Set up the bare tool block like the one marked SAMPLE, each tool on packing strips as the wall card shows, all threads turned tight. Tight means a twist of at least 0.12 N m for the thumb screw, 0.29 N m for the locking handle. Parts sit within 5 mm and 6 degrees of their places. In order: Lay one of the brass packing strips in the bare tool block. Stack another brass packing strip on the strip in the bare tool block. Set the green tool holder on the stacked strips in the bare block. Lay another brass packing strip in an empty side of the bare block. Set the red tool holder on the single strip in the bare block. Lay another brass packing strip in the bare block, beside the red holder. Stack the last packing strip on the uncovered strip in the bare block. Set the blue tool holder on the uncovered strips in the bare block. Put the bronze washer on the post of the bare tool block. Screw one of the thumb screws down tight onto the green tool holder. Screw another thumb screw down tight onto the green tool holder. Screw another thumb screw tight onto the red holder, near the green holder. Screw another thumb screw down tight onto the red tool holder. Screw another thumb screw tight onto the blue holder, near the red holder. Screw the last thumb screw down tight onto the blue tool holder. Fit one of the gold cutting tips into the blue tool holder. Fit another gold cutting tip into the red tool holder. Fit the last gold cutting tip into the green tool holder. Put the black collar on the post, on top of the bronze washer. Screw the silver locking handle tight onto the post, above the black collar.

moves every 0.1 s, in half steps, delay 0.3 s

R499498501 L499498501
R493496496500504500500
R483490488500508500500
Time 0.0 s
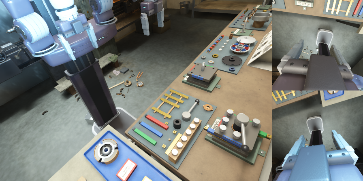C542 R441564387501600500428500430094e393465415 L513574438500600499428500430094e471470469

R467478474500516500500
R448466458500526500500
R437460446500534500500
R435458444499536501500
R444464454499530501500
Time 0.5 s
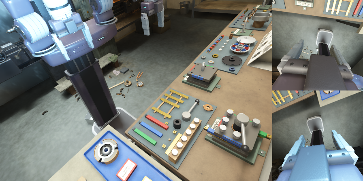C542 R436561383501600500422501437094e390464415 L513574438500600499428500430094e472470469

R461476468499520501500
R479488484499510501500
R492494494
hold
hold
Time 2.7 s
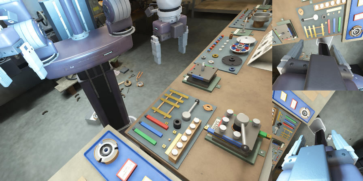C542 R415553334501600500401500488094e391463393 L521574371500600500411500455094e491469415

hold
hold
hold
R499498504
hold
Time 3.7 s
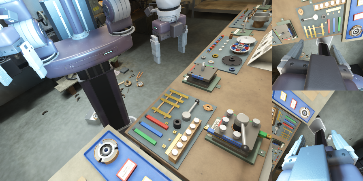C542 R415553336500600499401500488094e391463392 L521574373500600499411500455094e491470415

R499552501e503544494 L497552503e504546493
R499548501e501542496 L499548501e501544496
R499540501e500542500 L499540501e500542500
R499538501e499542501 L499536501e499540501
R499536504e499542501 L500536503e499540501
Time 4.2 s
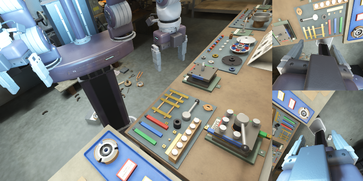C542 R415562335500600500401500488094e392471391 L521583372500600499411500455094e492478414

R499528504e497540506 L500528503e497538506
R499514501e497526506 L499514501e496524507
hold
R499498501
hold
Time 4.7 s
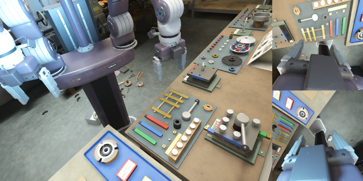C542 R415573336500600500401500488094e392482392 L521594372500600499411500455094e492489414

hold
L514498512500494500500
L533502526501486501460
L564524547501474501460
L588552560501464499460
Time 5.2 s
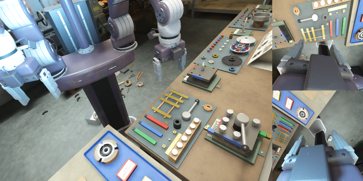C542 R415573335500600499401500488094e391483392 L521594372500600499411500455094e492490415

L587576558501464499477
L571592548501470499500
L546604533500480497500
L525608520500488497500
L510606510
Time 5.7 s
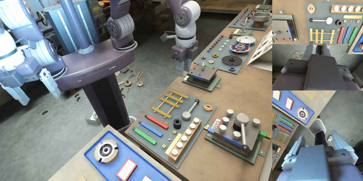C542 R415573336501600499401501488094e391483392 L538604384499600500424499435032e504495414

L501598504
L499584501
L499564501
L497536500
hold
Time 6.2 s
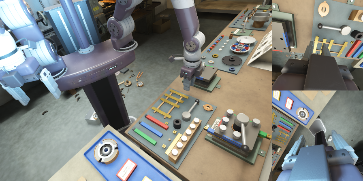C542 R415573335500600499401500488094e391483392 L546632389499600501432500427032e521512406

hold
hold
L499498501
hold
hold
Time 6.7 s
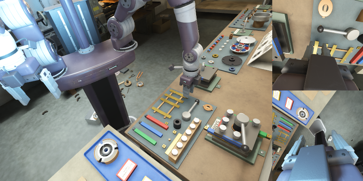C542 R415573335500600499401500488094e391483392 L546641389500600501431500427032e525519404

L497496503
hold
hold
hold
L500510503
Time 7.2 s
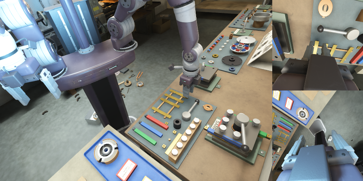C542 R415573335500600499401500488094e391483392 L546641389500600500431500427032e525519404

L500524503
L500528503
L500524503
L499518501499500499500
L497514503
L499508501
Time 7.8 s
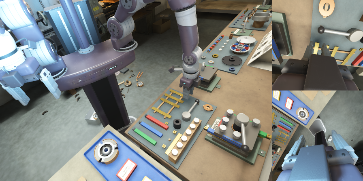C542 R415573335500600499401500488094e391483392 L546645389500600501431500427032e527522403

L499502501500500500469
hold
hold
hold
hold
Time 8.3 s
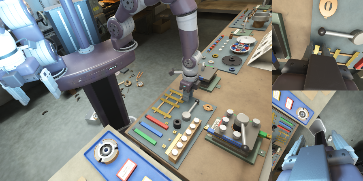C542 R415573335500600499401500488094e391483392 L546649390500600500431500427032e528525402

hold
hold
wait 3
L499476501
L501450501
L511430509
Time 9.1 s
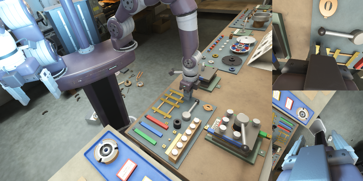C542 R415573335500600499401500488094e391483392 L546649390500600500431500427015e528525402

L527420519
L556412535500498500500
L582412551
L598418561
L605430566501498501500
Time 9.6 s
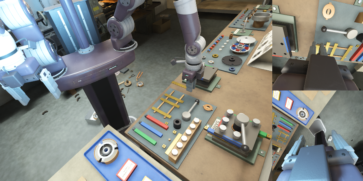C542 R415573335500600499401500488094e391483392 L550633392500600500431500427015e524515407

L608450566
L608470566501498499500
L603494564
L596514560
L581536550500498497500
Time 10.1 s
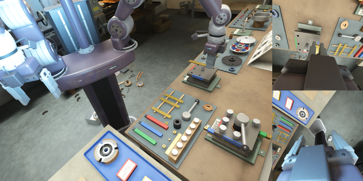C542 R415573336501600499401500488094e391483392 L577615408499600499432499426015e528509422

L563554539
L542564526
L522566517
L508560509
L500550503
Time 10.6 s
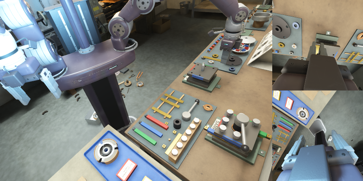C542 R416573336500600499401500488094e391483392 L600626422500600500433499426015e544528431

L497530500
L497510500500500500500
hold
hold
hold
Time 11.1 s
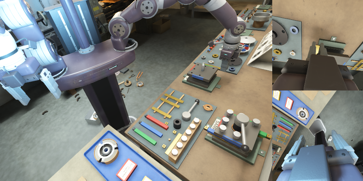C542 R416573335500600499401500488094e391483392 L601637423500600500433500426015e547536431

hold
L497496500
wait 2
L496496501
hold
L497498503
L496512507
L494526511
L491528508
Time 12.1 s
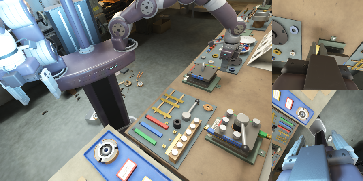C542 R415573336500600499401500488094e391483392 L601636423500600500433500426015e547536431

L489522500
L480510488
L475500480
L475498480
L479500481
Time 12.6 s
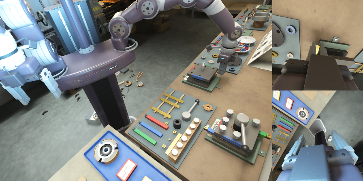C542 R416573336500600499401500488094e391483392 L599643423500600500433500425015e548538430

L487502490
L493502496
hold
L497498500
hold
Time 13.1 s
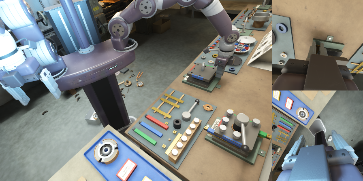C542 R416573336500600499401500488094e391483392 L595644419500600500433500425015e547537428

hold
L499498501500500500511
hold
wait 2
L496486501
L496464501
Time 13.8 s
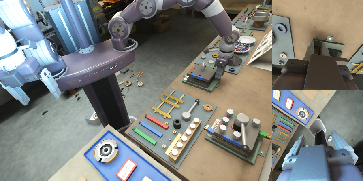C542 R415573336500600499401500488094e391483392 L595644419500600500433500426026e547537428

L497446500
L497438500
L490442496
L478452488
L454466475
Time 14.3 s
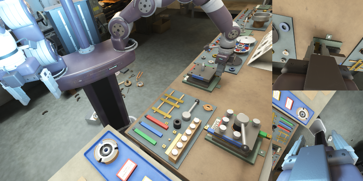C542 R416573336500600499401500488094e391483392 L595638419500600500433500426026e545532428

L426478455
L404488440500500500506
L391498436
L385508433
L387518431
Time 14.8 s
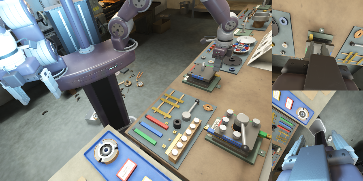C542 R416573336500600499401500488094e391483392 L583627412500600500433500425027e535518423

Re500502500 L390526434e466490441
L395534437
L405538444
L423538455
L444534468
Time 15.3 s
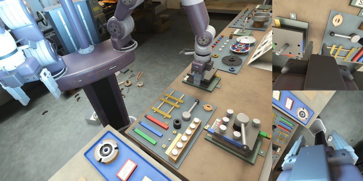C542 R415573335500600499401500488094e391483392 L554631393501600500433501425032e524513408

L462530481
L479520490
L490508496
L497502500500500500500
hold
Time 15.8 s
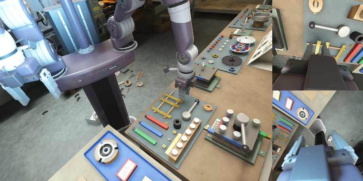C542 R415573335500600499401500488094e391483392 L538640383500600500433500425032e520518399

hold
hold
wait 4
L499510501
L499522501
L499526501
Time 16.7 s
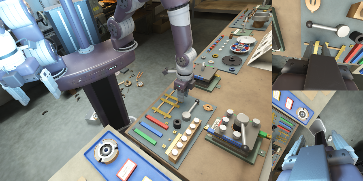C542 R415573335500600499401500488094e391483392 L538641383500600500433500425032e520518399

L499522501
L500516500
L499512501
L499508501
L499504501500500500468
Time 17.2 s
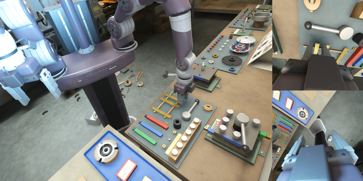C542 R415573335500600499401500488094e391483392 L538647383500600500433500425032e522523397

hold
hold
hold
hold
hold
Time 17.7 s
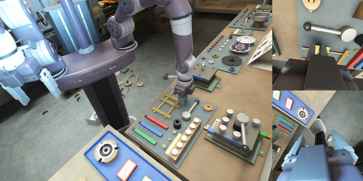C542 R415573335500600499401500488094e391483392 L538649383500600500433500425015e523525396

L499482501
L500464503
L510448510
L527438519
L553432535
L577428554
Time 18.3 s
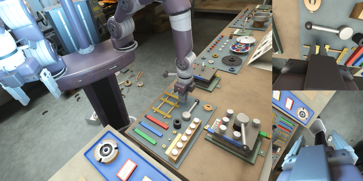C542 R415573335500600499401500488094e391483392 L538644383500600500433500425015e522522397

L594428563
L599430566
L601438567
L601446567
L601462567
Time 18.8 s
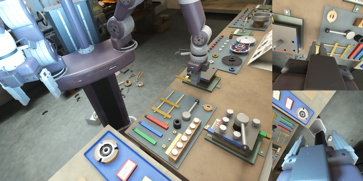C542 R415573335500600499401500488094e391483392 L557626395500600499433499425015e523510412

L601478567
L596496566
L589512561
L575532550
L560548539
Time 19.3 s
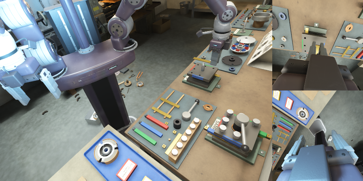C542 R415573336501600499401500488094e391483392 L586616415499600500433499426015e534514427

L539560526
L521562516
L508558509
L503548503
L497528500
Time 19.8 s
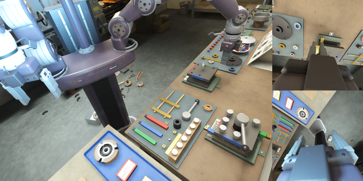C542 R416573336500600499401500488094e391483392 L600627424499600500433500425015e544527431

L497508500
hold
hold
hold
L496512501
L494526500
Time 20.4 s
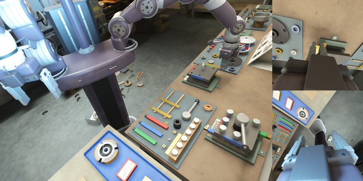C542 R415573336500600499401500488094e391483392 L601636425500600500433500425015e547535431

L492528500
L489520497
L480508488
L475500480
L475500480
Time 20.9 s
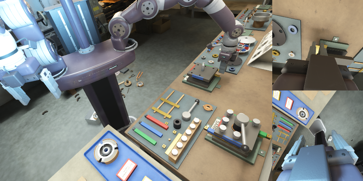C542 R416573336500600499401500488094e391483392 L600641425500600500433500425015e548538431

L481500483
L487502490499500501500
L493502496
hold
L497498500
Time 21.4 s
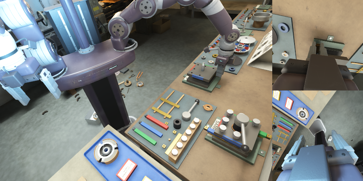C542 R415573335500600499401500488094e391483392 L595643420500600500433500425015e546536428

hold
hold
hold
L499498501500500500511
hold
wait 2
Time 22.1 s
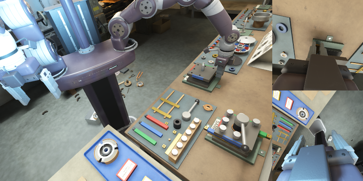C542 R415573336500600499401500488094e391483392 L595643419500600500433500425015e546536428

L496494501
L496478501
L497460500
L497444500
L494440500
L485446493500510500500
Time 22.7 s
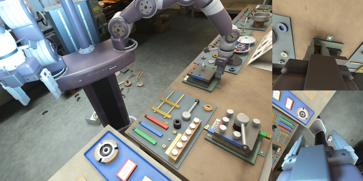C542 R416573336500600499401500488094e391483392 L595640419500600500433500425026e545533428

L466454482500524500500
L438464465500546500500
L413472450500566500500
L395480440500578500500
L388486436500584503506
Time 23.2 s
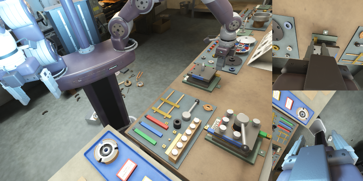C542 R416573336500600499401500488094e391483392 L590627417501600500425500434026e538521426

L388494436500586503500
L387500437499586501500
L385506436499586501500
L387510434500586503500
L387514434500588503500
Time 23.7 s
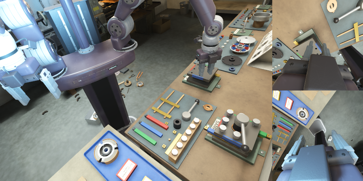C542 R415573335500600499401500488094e391483392 L565624401501600500400501495032e527511418

L387518434499588501500
Re500502500 L387520434499586501500e450502440
L387522434499586501500
L387526434499586504500
L387526434499586504500
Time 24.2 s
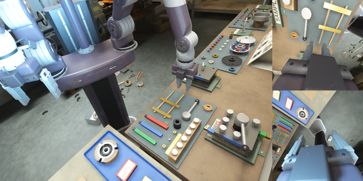C542 R415573335500600499401500488094e391483392 L536627383501600501427500568032e512507404

L388526436499586501500
L388526436499586501500
L392524437499584504500
L399522441499578504500
L416520450499564501500
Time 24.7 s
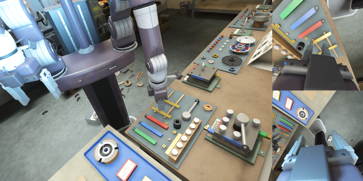C542 R415573335500600499401500488094e391484392 L506634365501600501498499600032e495511388

L433518462499550501500
L454516475497534503500
L473512484497522503500
L487506493
hold
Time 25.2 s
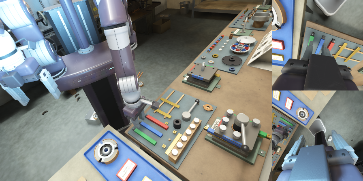C542 R415573335500600499401500488094e391484392 L482640351501600501559499581032e479518378

L500500500500500500500
hold
hold
L500498503
hold
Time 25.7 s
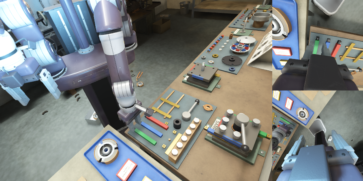C542 R415573335500600499401500488094e391484392 L478641348500600500566500575032e476520376

L500506500
L500518500
L500526500
L500528500
L500524500
L500518503
L500510503
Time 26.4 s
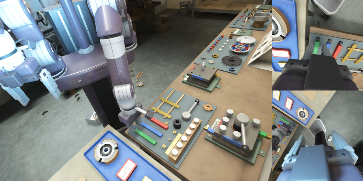C542 R415573335500600499401500488094e391484392 L478645348500600500566499575032e476523374

L500506503
L500502500499500501468
L500500500
hold
hold
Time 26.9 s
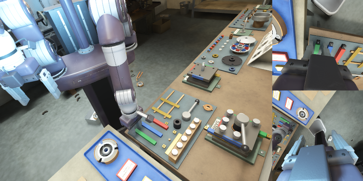C542 R415573335501600499401500488094e391484392 L478650348500600500566500575032e477527372

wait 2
L500484503
L503468503500498500500
L515456510500490500500
L532448522500478500500
L561442541500456500500
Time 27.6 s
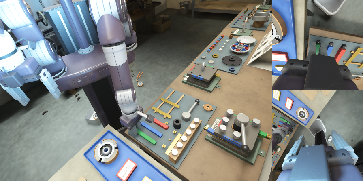C542 R415573335500600500401500488094e391484392 L478649348500600500566500575016e477526373

L591442557501434499500
L608444569501422499500
L615444573501416499500
L616444574501414499500
L616448574503414497500
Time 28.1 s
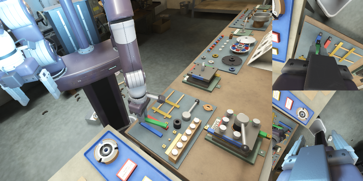C542 R415573335501600500401501488094e391484392 L491635355499600500540501592016e486514382

L617450573503414497500
L617452573503414497500
L617458573503414497500
L617462573503414497500
L617468573503414497500
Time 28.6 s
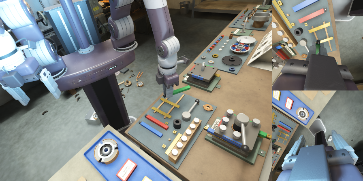C542 R415573335501600500401501488094e391484392 L522621375499600499462500593016e503503402

L617474573503414497500
L617482573503414497500
L617490573503414497500
L619500574503412497500
L617508573503414497500
